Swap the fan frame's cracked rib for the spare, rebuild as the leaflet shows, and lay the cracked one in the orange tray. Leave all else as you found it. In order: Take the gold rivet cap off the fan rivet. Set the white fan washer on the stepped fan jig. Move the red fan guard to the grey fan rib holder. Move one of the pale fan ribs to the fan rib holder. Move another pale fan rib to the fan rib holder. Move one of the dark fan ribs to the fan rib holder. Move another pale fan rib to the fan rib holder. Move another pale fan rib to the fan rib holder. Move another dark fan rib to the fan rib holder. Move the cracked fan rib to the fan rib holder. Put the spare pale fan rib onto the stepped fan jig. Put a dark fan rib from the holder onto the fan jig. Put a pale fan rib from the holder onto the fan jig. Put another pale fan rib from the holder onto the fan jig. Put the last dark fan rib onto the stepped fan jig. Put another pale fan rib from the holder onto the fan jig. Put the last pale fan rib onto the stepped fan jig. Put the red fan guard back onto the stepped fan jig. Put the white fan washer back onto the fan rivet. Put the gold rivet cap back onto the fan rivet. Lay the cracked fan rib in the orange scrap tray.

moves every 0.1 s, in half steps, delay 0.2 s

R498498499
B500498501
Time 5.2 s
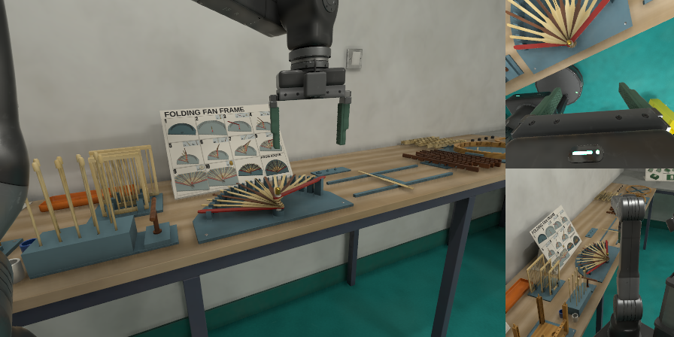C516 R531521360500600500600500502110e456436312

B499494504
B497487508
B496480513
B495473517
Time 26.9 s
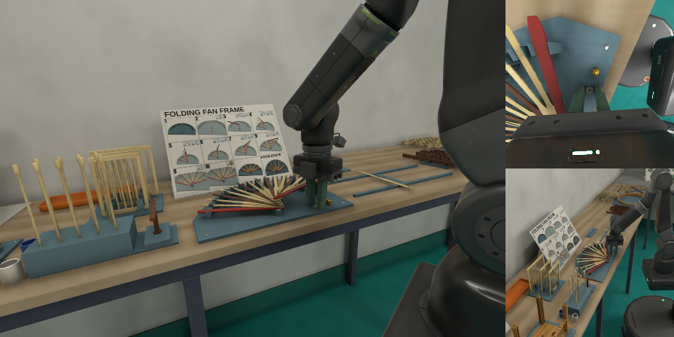C516 R542566388500600500565500424023e569435337

hold
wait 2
R500486500
R500468500
R500440500
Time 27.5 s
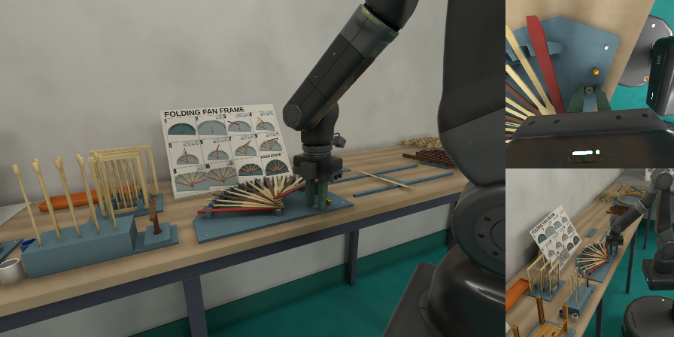C516 R542566388500600500565500424021e569435337

R496418502
R477420511
R456442523
R448480526
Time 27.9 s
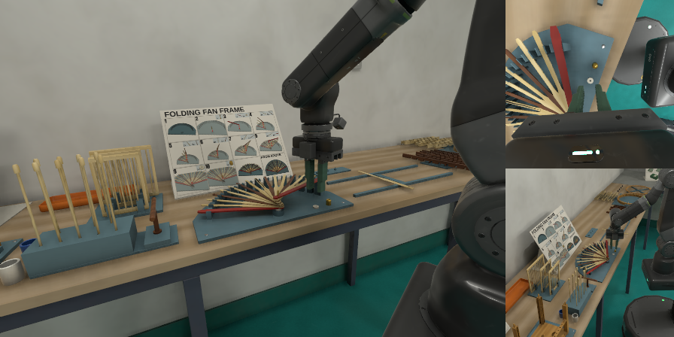C516 R541552389500600500565500424021e576432330

R456514523501500498500
R472526513
R490522505
hold
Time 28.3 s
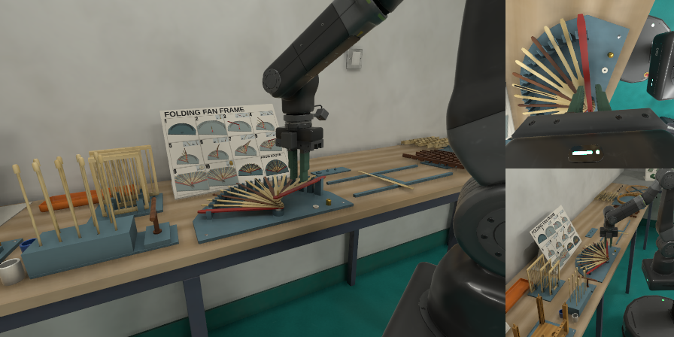C516 R532549394501600501565500424021e573433332

hold
R501500498
hold
hold
hold
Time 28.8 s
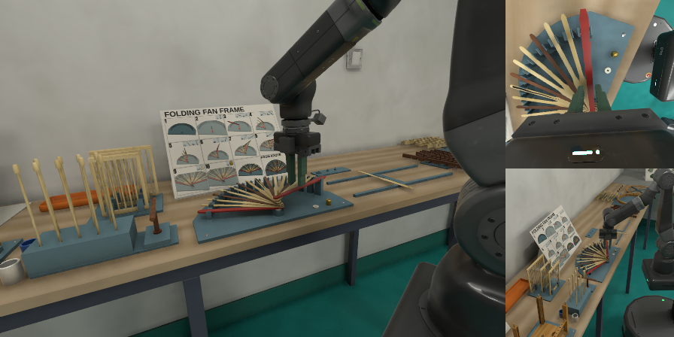C516 R531551394501600501565500424021e570434334

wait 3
R501506498
R501514498
R500516500
R500512500500502500500
hold
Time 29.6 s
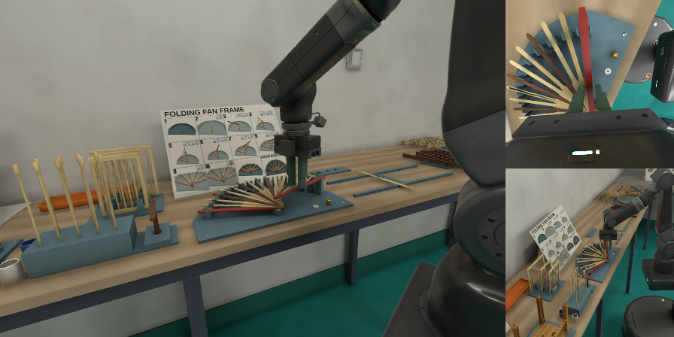C516 R531553394501600501565500424021e569434335

hold
R501500498500500500488
hold
hold
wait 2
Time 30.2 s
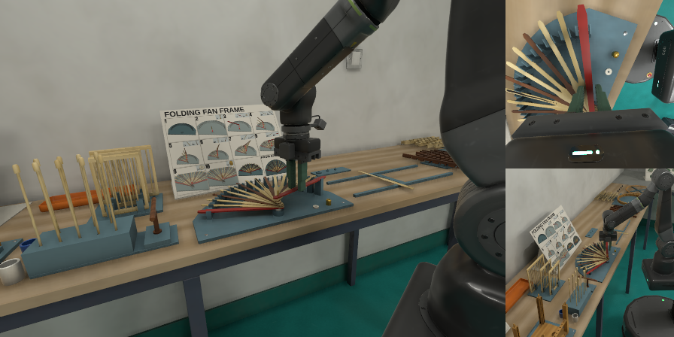C516 R531555394501600501564500423021e568434336

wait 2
R500498500500500500497
R500498500500500500497
R501500498500500500497
R501500498
hold
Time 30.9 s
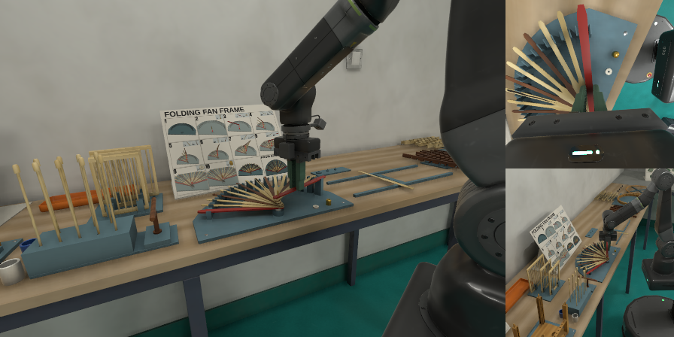C516 R531555394501600501564500423012e568434336

hold
R500492500
R501480498
R501466498
R503456500500498500500
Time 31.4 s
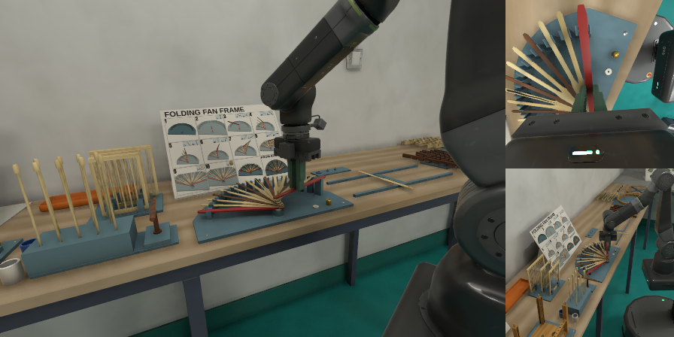C516 R531554394501600501564500423012e569434336

R525462511500490500500
R561480527500478500500
R587496537500468500500
R596500539500464500500
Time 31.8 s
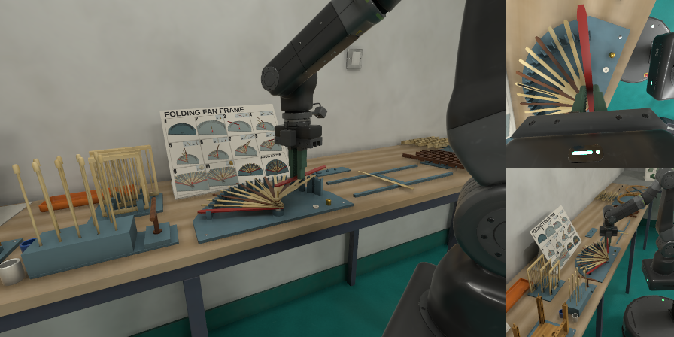C516 R533546395501600501566500425012e573433332

R598500541500464500500
R598502541500464500500
R598506541500464497500
R598508541500464497500
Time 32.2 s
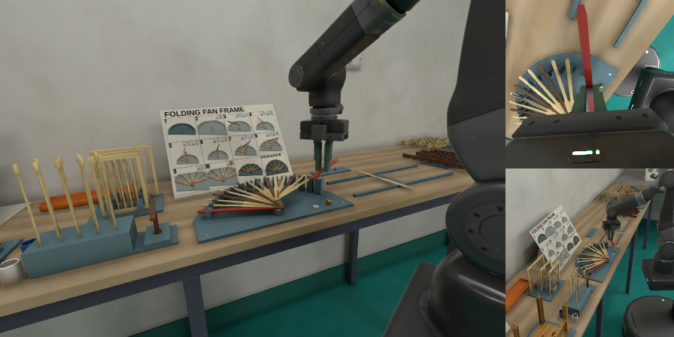C516 R553546403500600501583500444012e578433333

R598512541501464498500
R595518541500464500500
R595522541501464498500
R595524541501464498500
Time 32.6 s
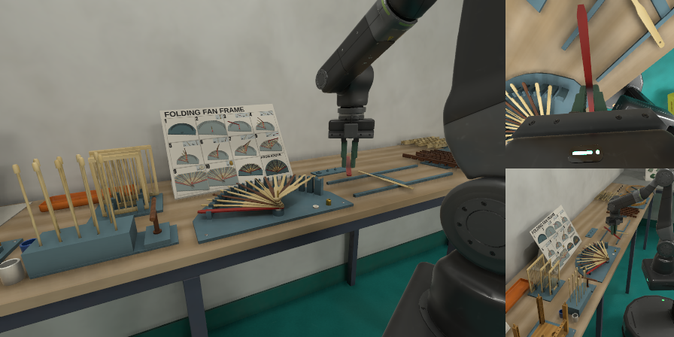C516 R574547412500600500595500468012e581433338

R595524541501464498500
R595524541500466497500
R595524541500466497500
R595524541500464500500
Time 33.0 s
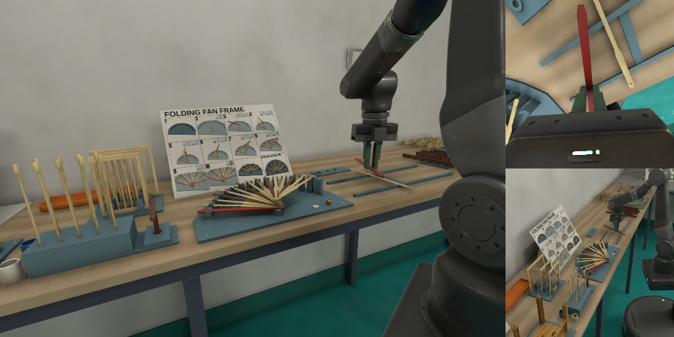C516 R594552421499600500600501494012e584436349

R592524538500466500500
R586522536501468498500
R568524528501474498500
R545530518501482498500
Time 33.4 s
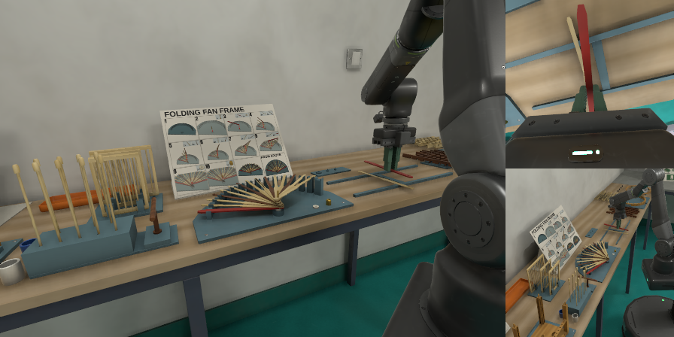C516 R614558430499600500598501520012e591441362

R523530510501490498500
R509522505
R502512501
R498504499501500498509
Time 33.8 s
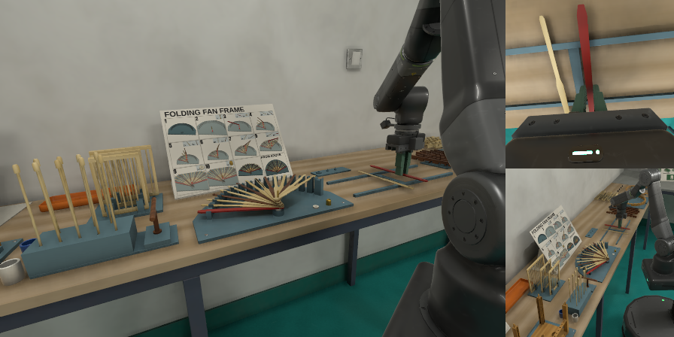C516 R625564435499600500594500534012e597445370

R500500497500500500500
hold
hold
hold
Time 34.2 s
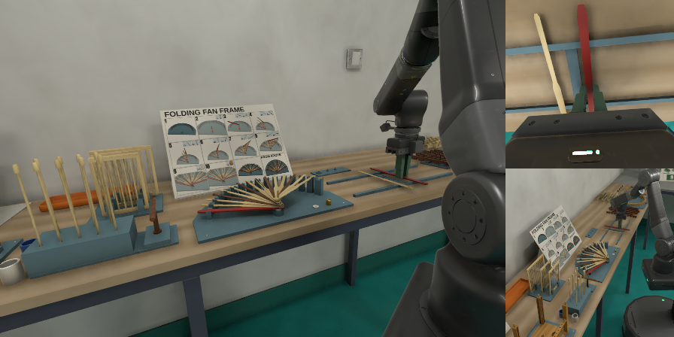C516 R625565435500600500594500534012e597446371

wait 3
R497498497
hold
hold
R498498499
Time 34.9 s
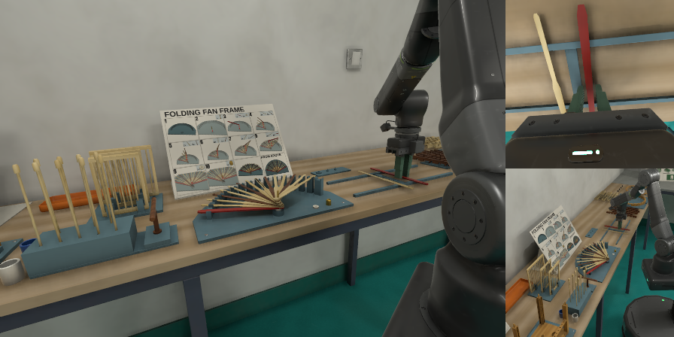C516 R625565435500600500594500534021e597446371

R497488497
R491474495500502500500
R468466488500510500500
R440464477500518500500
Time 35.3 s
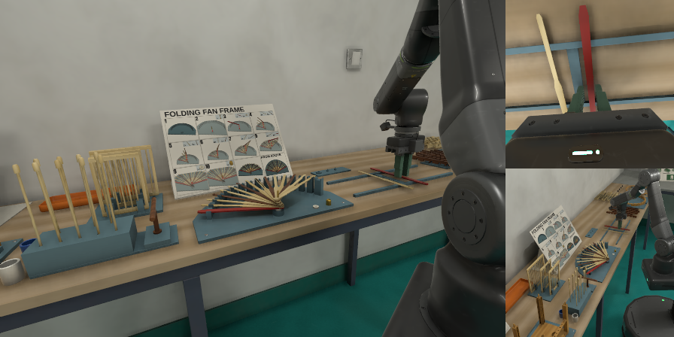C516 R625564435500600500594500534021e597445371

R418468465501526498500
R407472461500530500500
R402474459500530500500
R402476459500530500500
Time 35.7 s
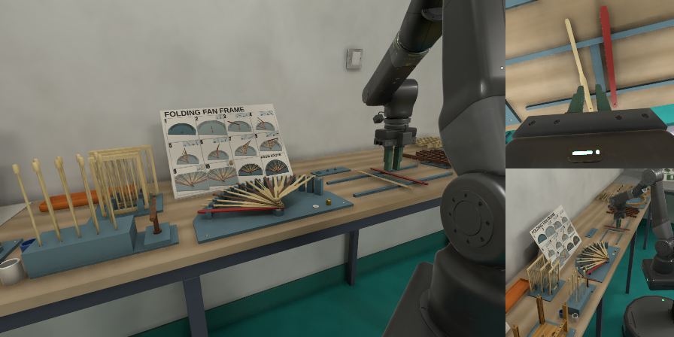C516 R611557430501600501598499519021e591440362

R401476458500532500500
R401474458500532503500
R401474458500530503500
R400476460499530502500
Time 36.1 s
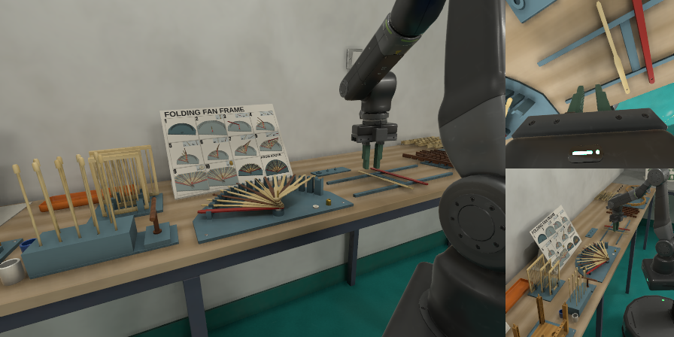C516 R590552421501600501600499496021e584436350

R400480460499532502500
R400484460500532500500
R400490460500532500500
R398494458500532503500
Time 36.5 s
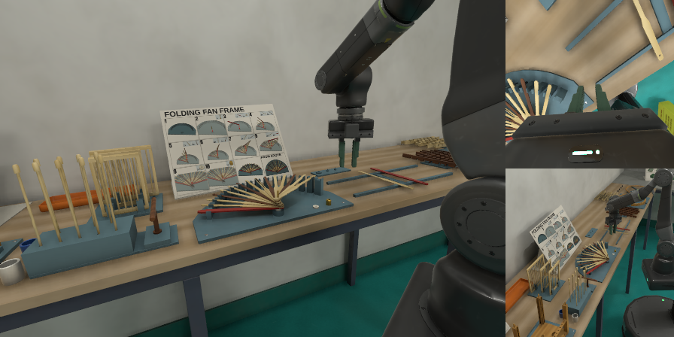C516 R569547412501600501596499473021e580434339

R398496458500532503500
R400498460499530502500
R403500462499530502500
R411502465502528501500
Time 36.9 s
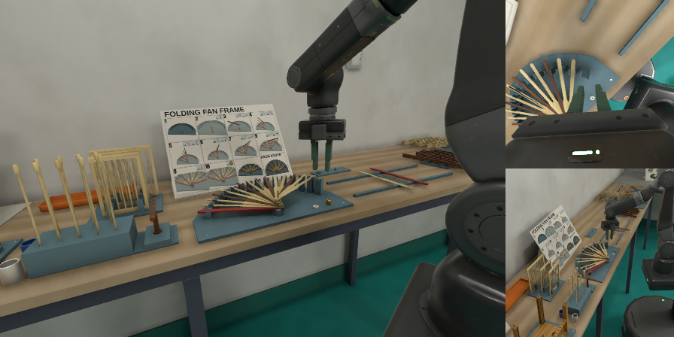C516 R547546403501600501587500451021e577433334

R433514473502520501500
R458528484499514502500
R480530493
R494522498
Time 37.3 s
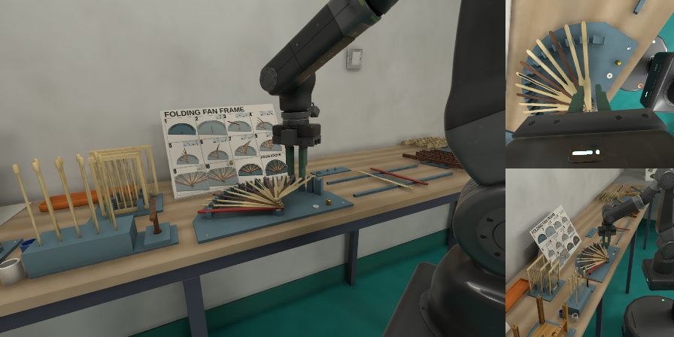C516 R531548397501600501577500437021e572433334

R501510498
hold
hold
hold
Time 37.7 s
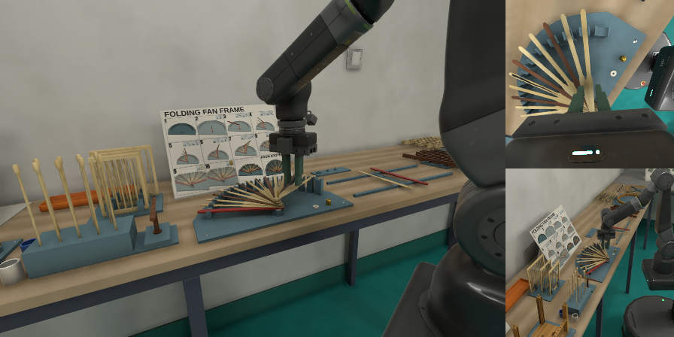C516 R529552396501600501576500435021e568434336

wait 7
R501508498
R501516498
R501518498
R501514498500502500500
hold
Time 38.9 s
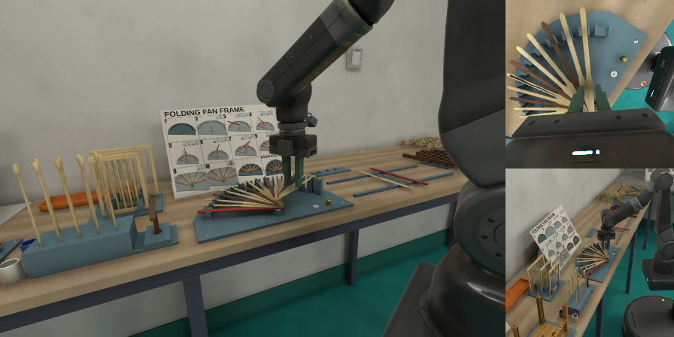C516 R529554396501600500576500435021e567435337

hold
R501500498500500500488
hold
hold
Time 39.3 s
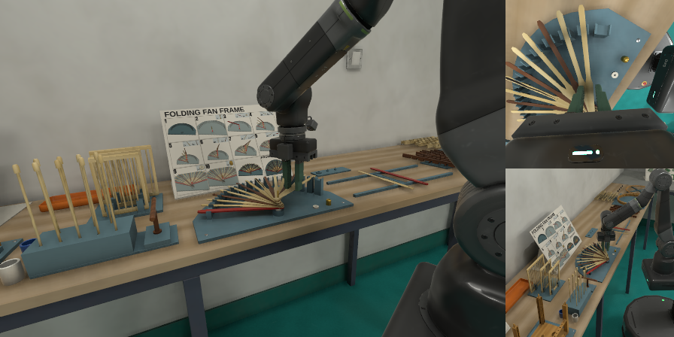C516 R529555396501600500576500435021e566435338

hold
hold
R500500500500500500496
R500500500500500500504
hold
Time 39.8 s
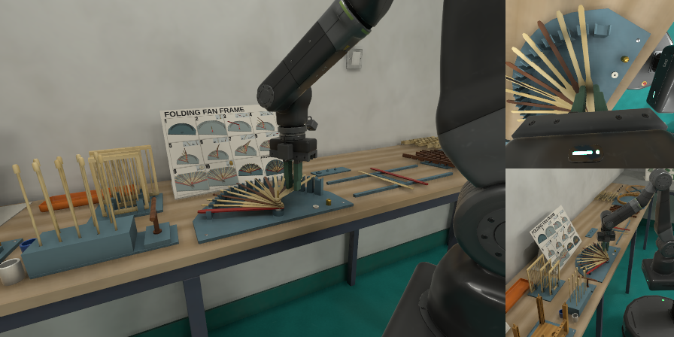C516 R529555396501600501576500435013e566435338

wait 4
R501488498
R501474498
R503458500
R509452502500496500500
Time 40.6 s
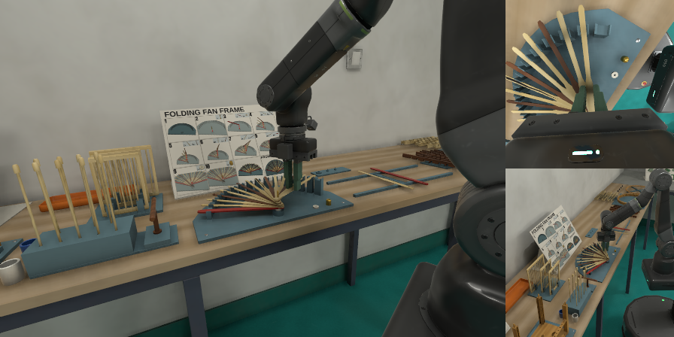C516 R529555396501600500576500435013e567435337

R539466516500486500500
R574486531500474500500
R596496539500468500500
R602498539500466500500
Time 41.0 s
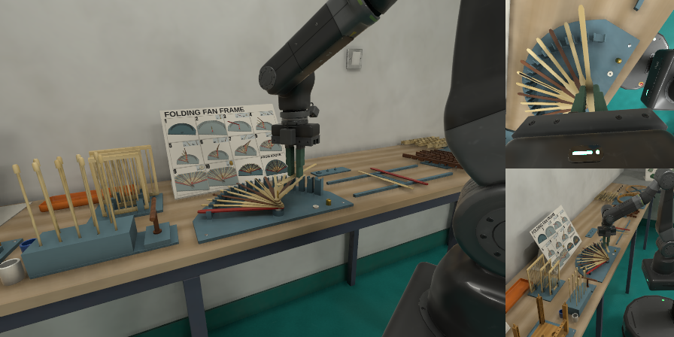C516 R533546397501600501579500438013e572433334

R603502540501466498500
R603504540501464498500
R603508540500464497500
R602512542500466497500
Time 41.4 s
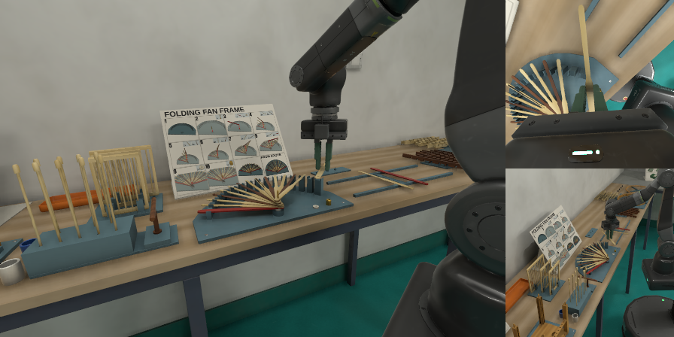C516 R554546406500600501591501459013e577433335

R602520542501466498500
R600524540501466498500
R600526540501466498500
R599528539498466499500
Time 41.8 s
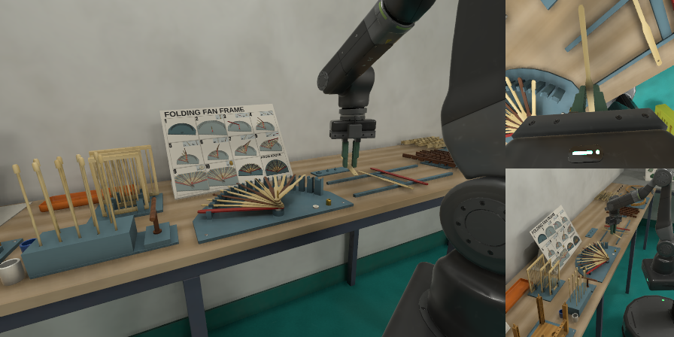C516 R576548415500600500599500484013e580434341

R599530539498466499500
R598528541501466498500
R595526538501466498500
R587528534501470498500
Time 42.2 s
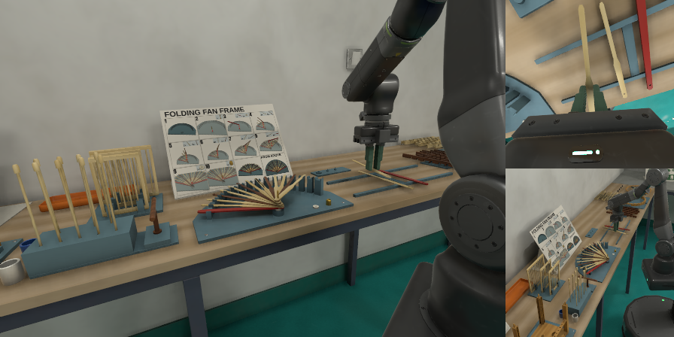C516 R597554424499600499600501509013e585437354

R567532527501476498500
R544534517501484498500
R522528509
R506520502
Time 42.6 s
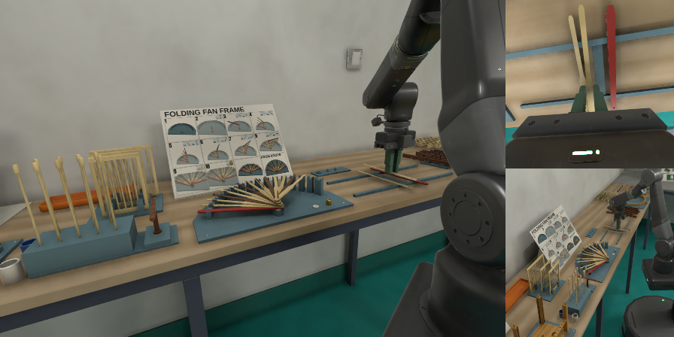C516 R615561431499600500595501531013e592442365

R498510499
R498504499500498500510
R500500497500498500508
hold
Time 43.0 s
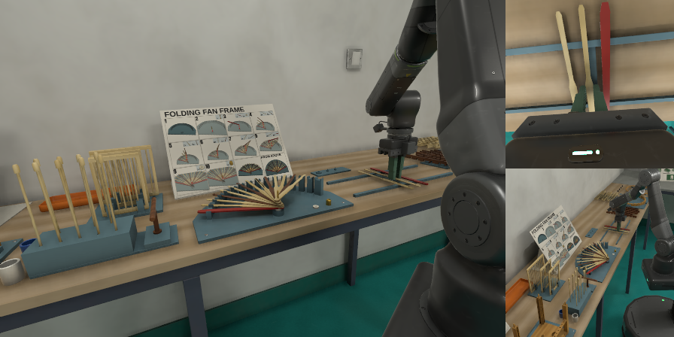C516 R618565433500600500594500534013e593444369

hold
hold
hold
hold
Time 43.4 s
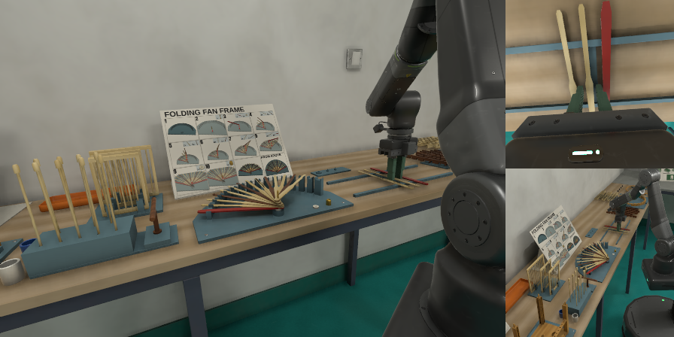C516 R618566432500600500594500535022e593444369

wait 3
R498498499
hold
hold
R498488499
R493476496500502500500
R471466488500508500500
R446464476500516500500
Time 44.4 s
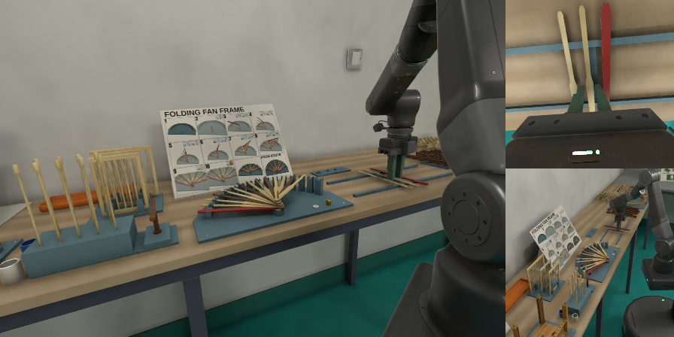C516 R618564432500600500594500534021e593444368

R424466471500522500500
R411470465500524500500
R405472462500526500500
R405472462500526500500
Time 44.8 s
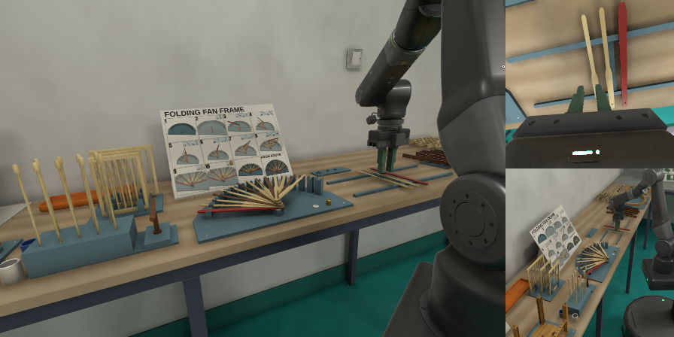C516 R605557428500600500598500522021e589440360

R406472465502526501500
R404472464502526501500
R404474464499528502500
R405478462499528502500
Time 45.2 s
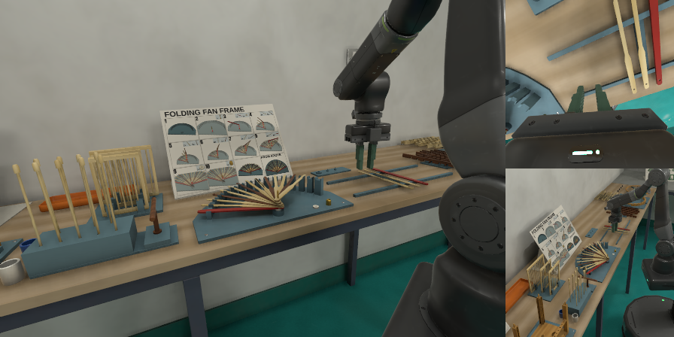C516 R585551420501600501600499503021e582436348

R404482464499528502500
R403484462502526501500
R403490462502526501500
R403496462499528502500
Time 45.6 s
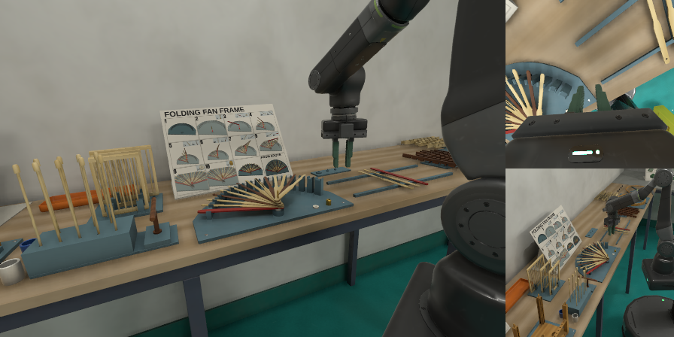C516 R564547412501600501598499482021e579434339

R401500464499528502500
R401500464499528502500
R408500465500526503500
R417502470502522501500
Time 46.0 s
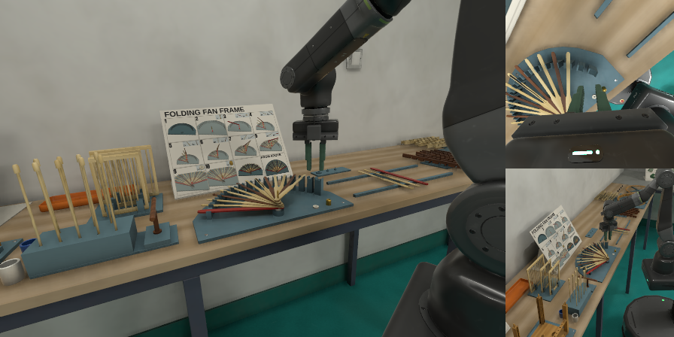C516 R543546404501600501593499462021e575433335

R439516478502516501500
R464532487499510502500
R485530492
R496520499
